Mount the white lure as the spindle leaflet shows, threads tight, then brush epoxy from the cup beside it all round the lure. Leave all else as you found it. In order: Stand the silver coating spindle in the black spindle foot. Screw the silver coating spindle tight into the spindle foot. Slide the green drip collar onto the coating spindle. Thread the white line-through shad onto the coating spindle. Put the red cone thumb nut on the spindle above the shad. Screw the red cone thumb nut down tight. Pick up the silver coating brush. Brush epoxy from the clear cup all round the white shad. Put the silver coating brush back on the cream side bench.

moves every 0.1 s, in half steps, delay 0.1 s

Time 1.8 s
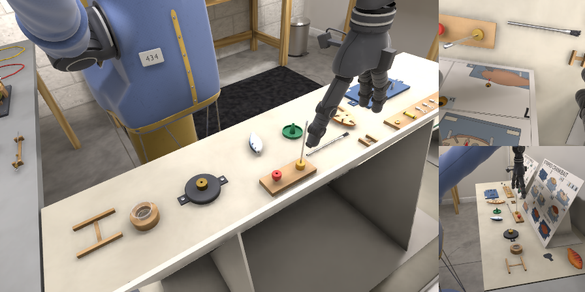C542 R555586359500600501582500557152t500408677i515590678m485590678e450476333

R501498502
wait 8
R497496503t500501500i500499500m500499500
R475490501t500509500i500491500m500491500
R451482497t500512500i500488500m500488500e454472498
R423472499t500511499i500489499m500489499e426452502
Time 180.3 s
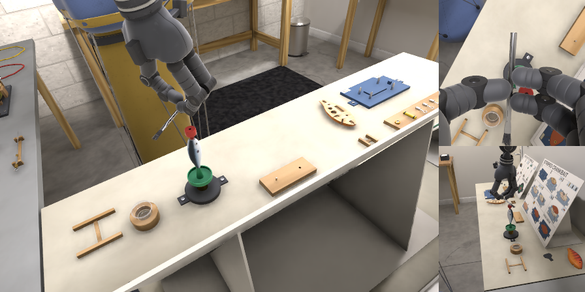C542 R478567357510598515584500445000t500488659i515509660m485509660e364460319

R562500536474506518500e656446514
R578512542484504511500e656430529
R583524543493502506500e628454528
R564526534e584492518
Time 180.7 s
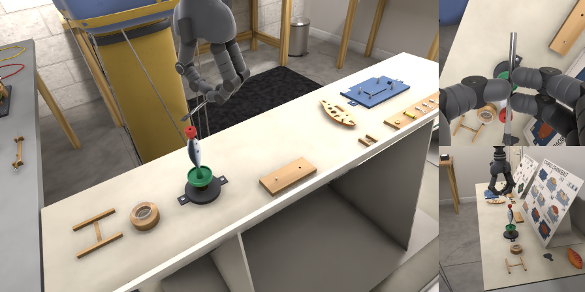C542 R492569364500600500581500442000t500488659i515509660m485509660e396448322

R539520522e543514506
R515508510e515514500
Re501512498
hold
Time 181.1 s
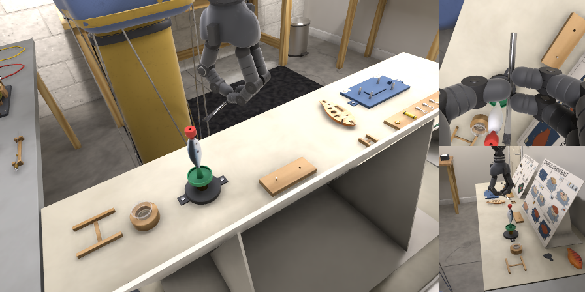C542 R500573368500600500581500442000t500488660i515509660m485509660e409448325

hold
hold
hold
R503498503
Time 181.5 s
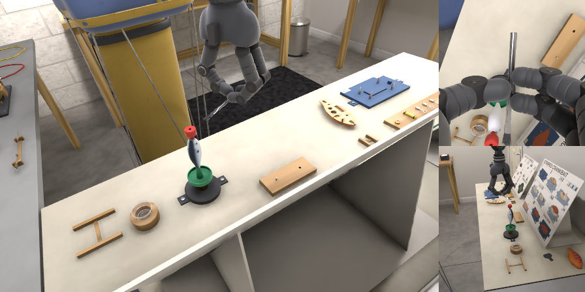C542 R500572368500600500581500442000t500488660i515509660m485509660e409448324

hold
hold
R498514507498508501500
R494530510498514501500
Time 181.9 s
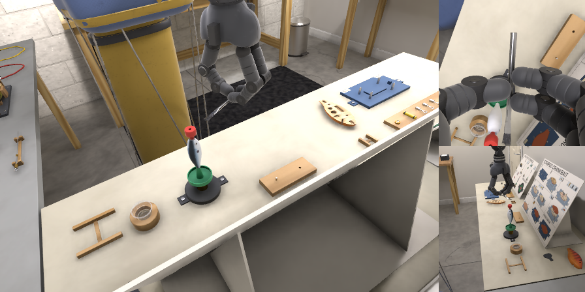C542 R500573368500600500581500441000t500488660i515509660m485509660e409448324

R489540505498518501500
R484538496499516498500
R480530489499510498500t500510493i500493497m500494497
R482520488500504500500e479512493
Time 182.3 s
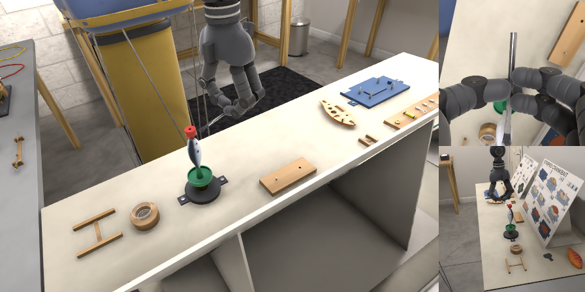C542 R497581368500600500574500432000t500488660i515509660m485509660e409454323

R492518492
R500524500
R504528505
R507526509
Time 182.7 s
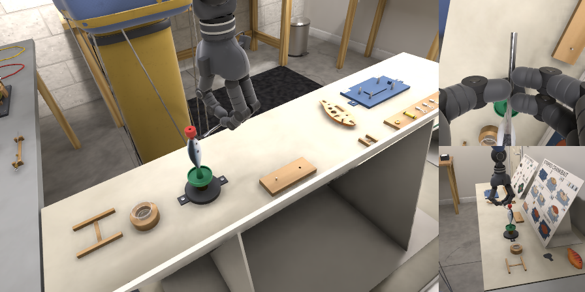C542 R496586366500600500573500432000t500488659i515509661m485509661e407457322

R504524507
R504524505
R501528502
R498530501e499520498
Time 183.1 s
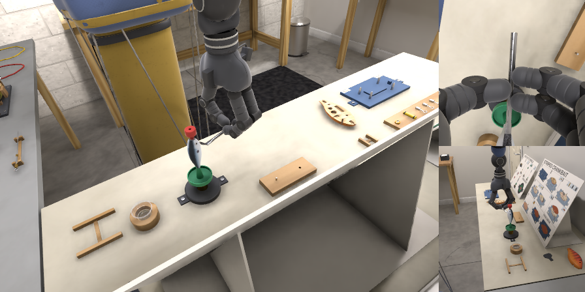C542 R496592367500600499573500432000t500488659i515509661m485509661e409462322

R496532499
R495530495
R492528494
R493524496
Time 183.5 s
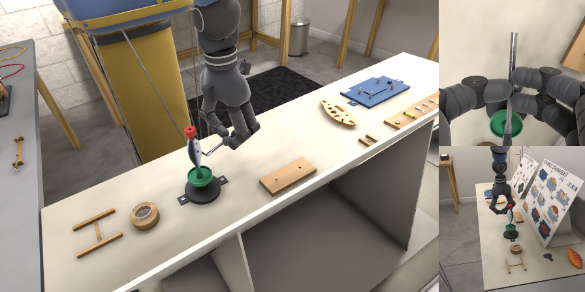C542 R495599366500600500573500432000t500488659i515509661m485509661e409466322

R495520497
R494516502500496500500
R487506520500476500500
R479496537500456500500e502486501
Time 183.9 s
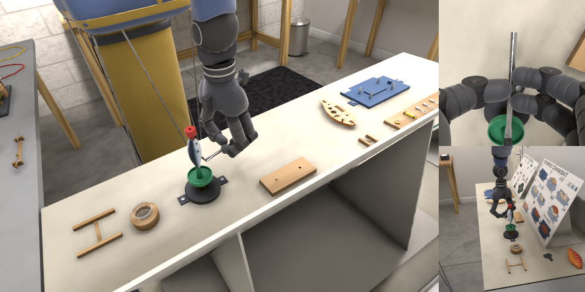C542 R494604365500600500575500434000t500488659i515509661m485509661e409470321

R478488531500456500500
R482482518500470500500
R487476504500486500500
R493466498
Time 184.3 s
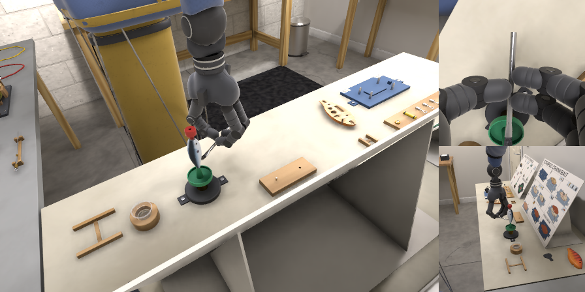C542 R490602371500600499590500457000t500488659i515509661m485510661e408467321

R499466498
R504472505t500505498i500493496m500494497
R505476511t500504499
R505476511m500495498
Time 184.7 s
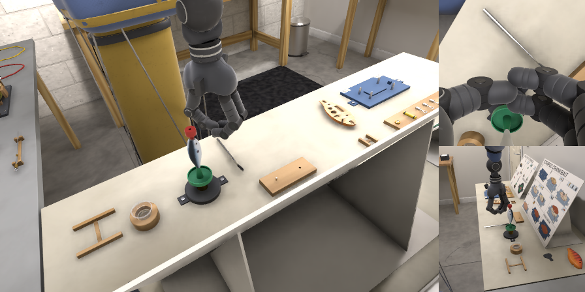C542 R489596370500600499590500457000t500494655i515505659m485505659e406463321

R505472509m500495498e501480504
R504470507i500496498m500496498
R502468506t500503499
R501468504t500500501i500499499m500499499
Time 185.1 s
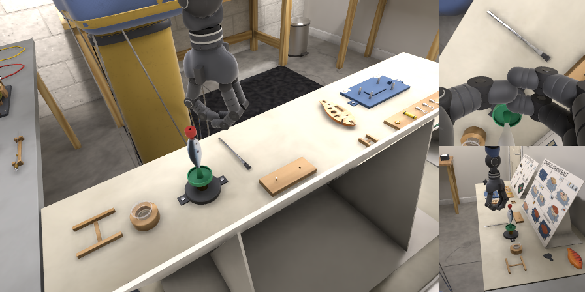C542 R490590372500600499590500457000t500494656i515505659m485505659e407458322

R500468500t500498502i500501500m500501500
R497468497
R496470495
R499474496i500499500m500499500
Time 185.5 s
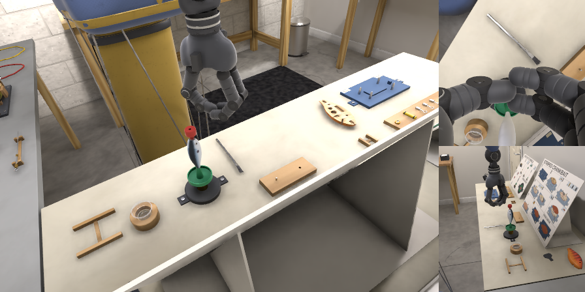C542 R489584371500600499590500457000t500493657i515506660m485506660e405454322

R504484505
R507494519e513496503
R508488535504498499500e507492502
R502474543509498495500e483488499
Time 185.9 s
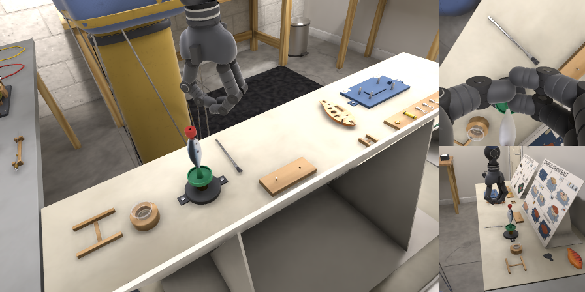C542 R490581373500600500590500457000t500492657i515506660m485506660e405452323

R476468532518498491500e426486490
R450466514526498489500
R435466504532498487500
R433474490533498484500
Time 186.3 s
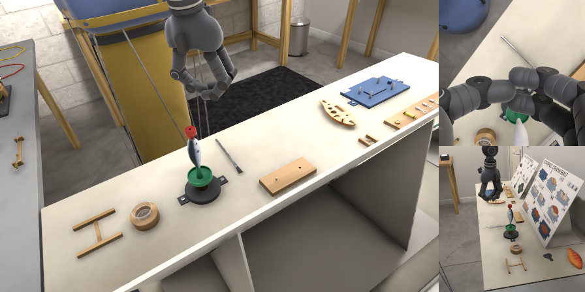C542 R484575378507599514591500459000t500492657i515506660m485506660e392449321

R436488472533498484500e335544497
R439498461535498486500e341546505
R442502456535498486500
R436518435543498482500
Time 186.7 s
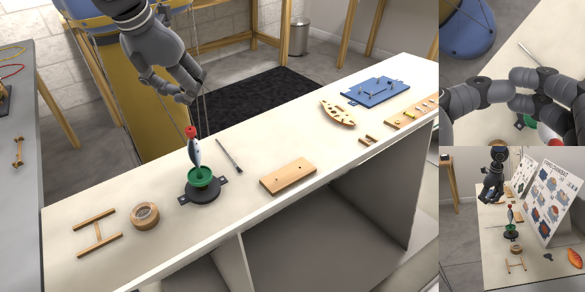C542 R471572373517591537592500460000t500492657i515506660m485506660e359457320

R430536414550496480500e375572521
R438554405554496478500e428574516
R456564409552498479500e476572505
R474560428541498484500e512566497
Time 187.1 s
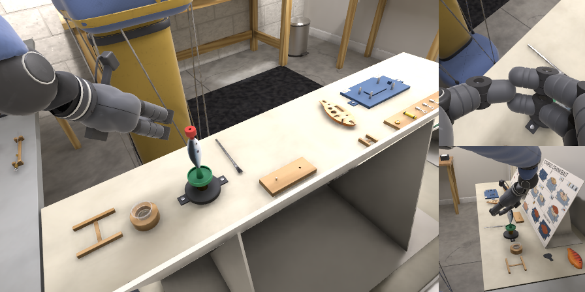C542 R458580355527569567593500462000t500492657i515506660m485506660e335471324

R486544452528498488500e524548491
R496524478515500494500e521524492
Re509508495
R499498504500500500500
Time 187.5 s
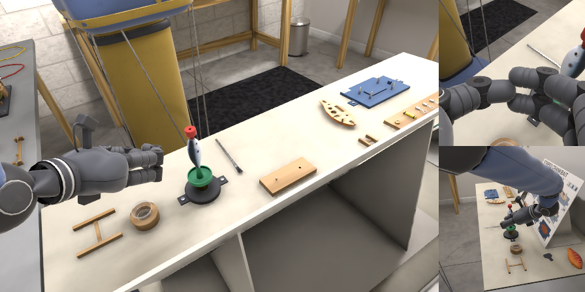C542 R455588346531553578593500463000t500492657i515506660m485506660e337480323

hold
hold
hold
hold
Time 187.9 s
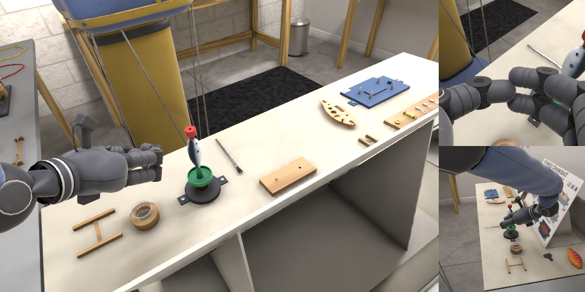C542 R455588346531553579593500463000t500492657i515506660m485506660e338481323

hold
hold
hold
hold
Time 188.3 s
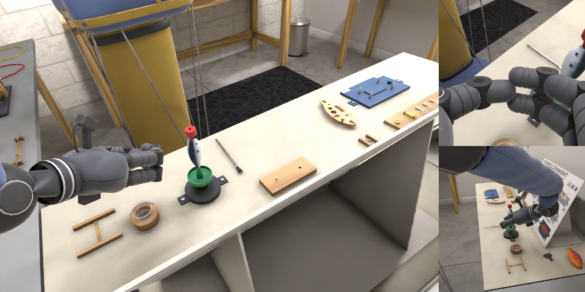C542 R455588346531553579593500463000t500492657i515506660m485506660e338481323

hold
hold
hold
hold
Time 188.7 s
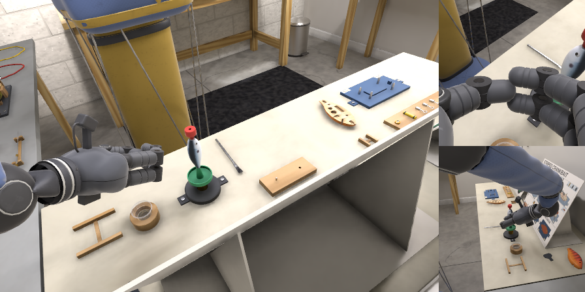C542 R455588346531553579593500463000t500492657i515506660m485506660e338481323

hold
hold
hold
hold
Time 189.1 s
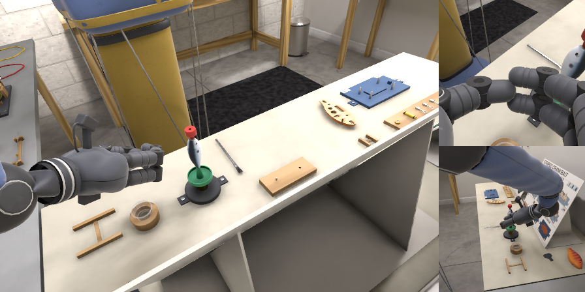C542 R455588346531553579593500463000t500492657i515506660m485506660e338481323

hold
hold
hold
hold
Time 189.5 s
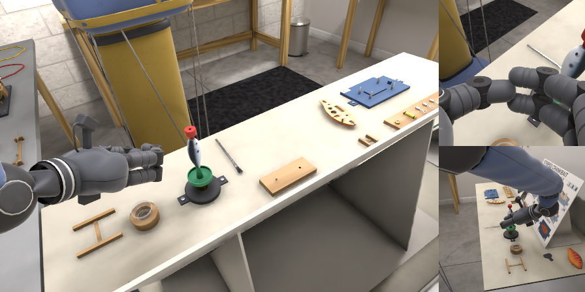C542 R455588346531553579593500463000t500492657i515506660m485506660e338481323

hold
hold
hold
hold
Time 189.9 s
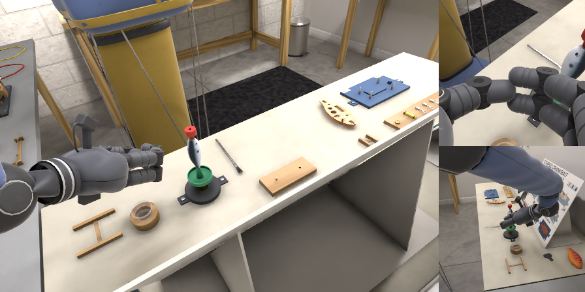C542 R455588346531553579593500463000t500492657i515506660m485506660e338481323

hold
hold
hold
hold
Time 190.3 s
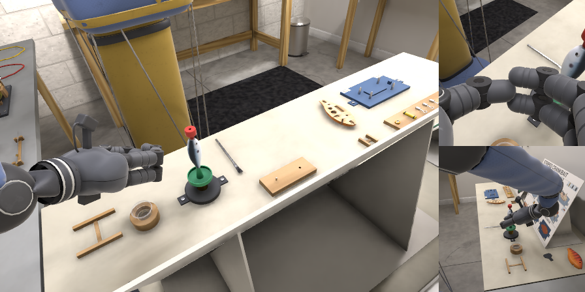C542 R455588346531553579593500463000t500492657i515506660m485506660e338481323

hold
hold
hold
hold
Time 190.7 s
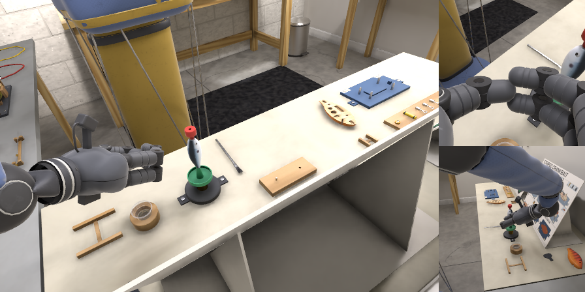C542 R455588346531553579593500463000t500492657i515506660m485506660e338481323

hold
hold
hold
hold
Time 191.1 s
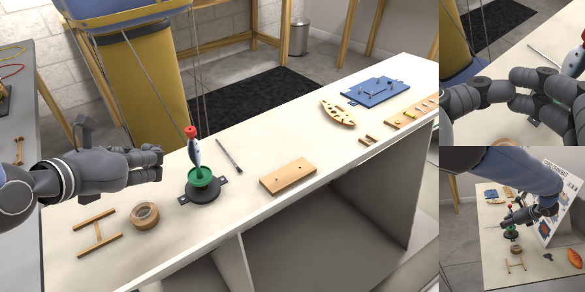C542 R455588346531553579593500463000t500492657i515506660m485506660e338481323

hold
hold
hold
hold
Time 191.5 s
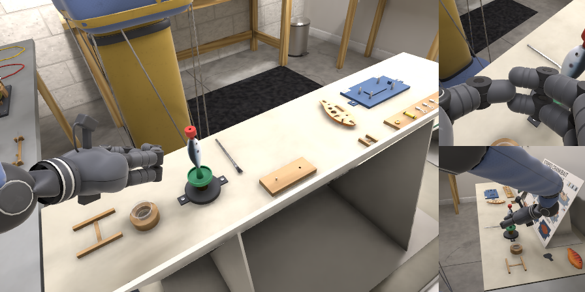C542 R455588346531553579593500463000t500492657i515506660m485506660e338481323

hold
hold
hold
hold
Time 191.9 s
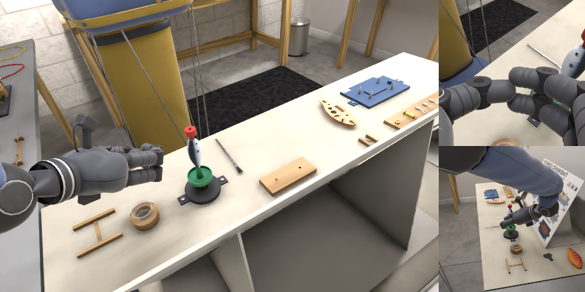C542 R455588346531553579593500463000t500492657i515506660m485506660e338481323

hold
hold
hold
hold
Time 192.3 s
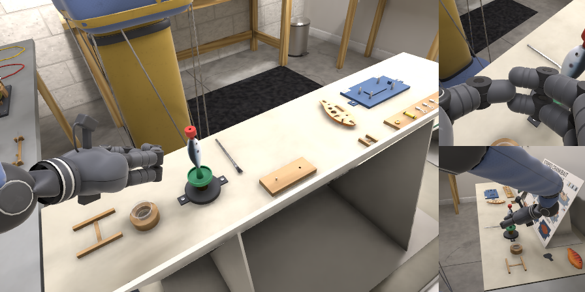C542 R455588346531553579593500463000t500492657i515506660m485506660e338481323

hold
hold
hold
hold
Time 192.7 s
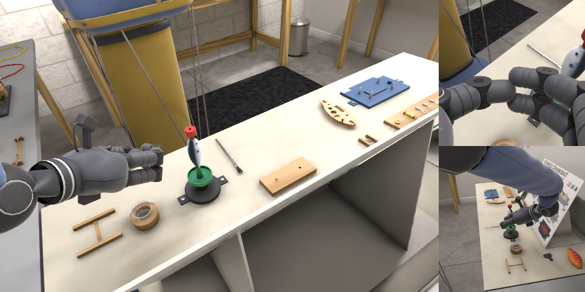C542 R455588346531553579593500463000t500492657i515506660m485506660e338481323

hold
hold
hold
hold
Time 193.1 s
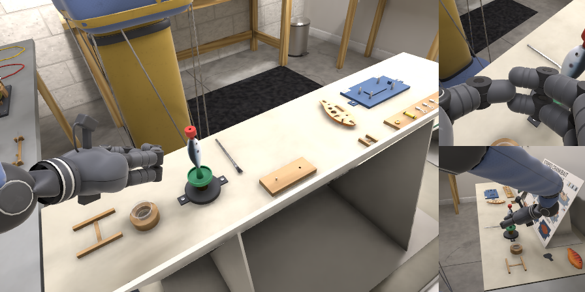C542 R455588346531553579593500463000t500492657i515506660m485506660e338481323

hold
hold
hold
hold
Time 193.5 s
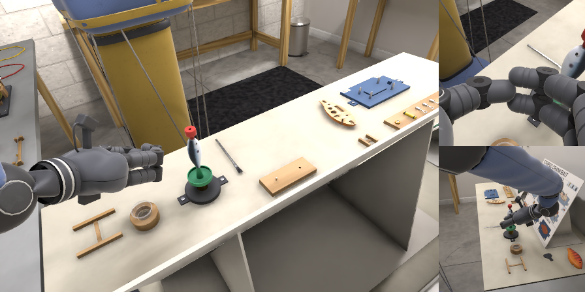C542 R455588346531553579593500463000t500492657i515506660m485506660e338481323

hold
hold
hold
hold
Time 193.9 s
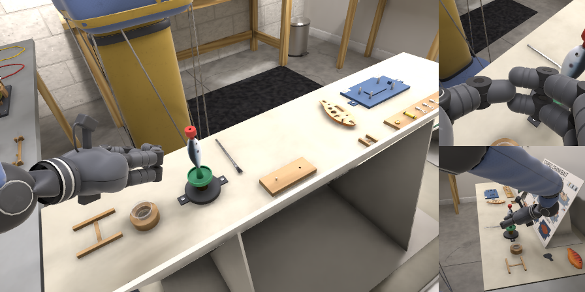C542 R455588346531553579593500463000t500492657i515506660m485506660e338481323

hold
hold
hold
hold
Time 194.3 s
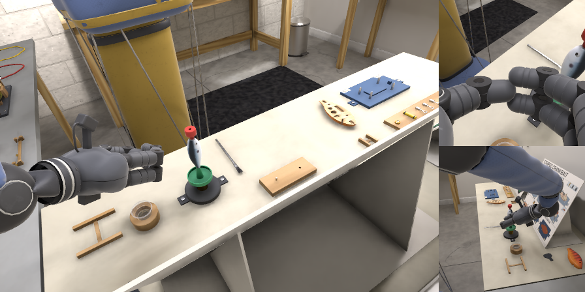C542 R455588346531553579593500463000t500492657i515506660m485506660e338481323

hold
hold
hold
hold
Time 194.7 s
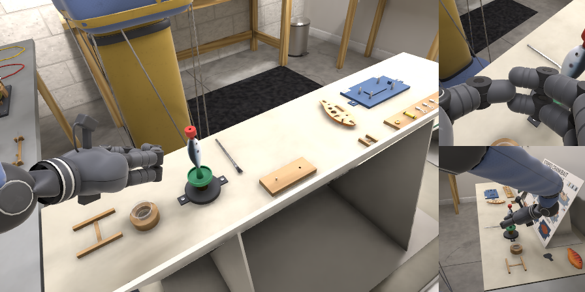C542 R455588346531553579593500463000t500492657i515506660m485506660e338481323

hold
hold
hold
hold
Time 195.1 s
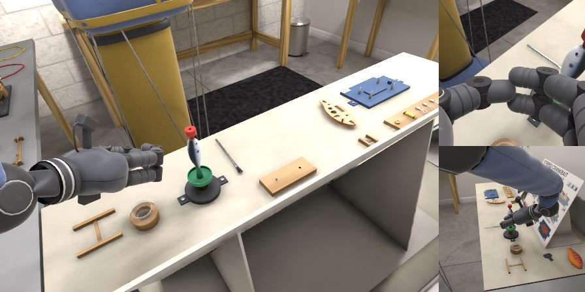C542 R455588346531553579593500463000t500492657i515506660m485506660e338481323

hold
hold
hold
hold
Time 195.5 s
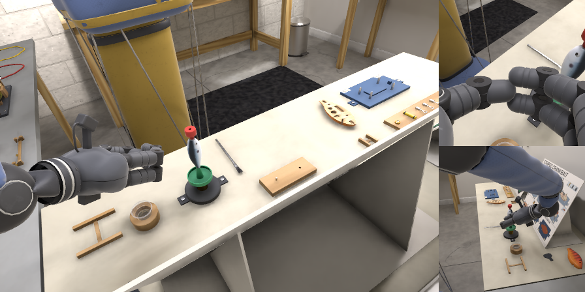C542 R455588346531553579593500463000t500492657i515506660m485506660e338481323

hold
hold
hold
hold
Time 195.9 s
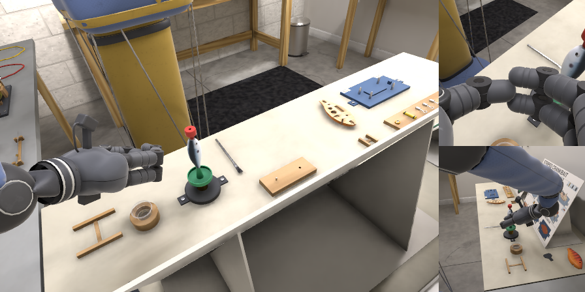C542 R455588346531553579593500463000t500492657i515506660m485506660e338481323

hold
hold
hold
hold
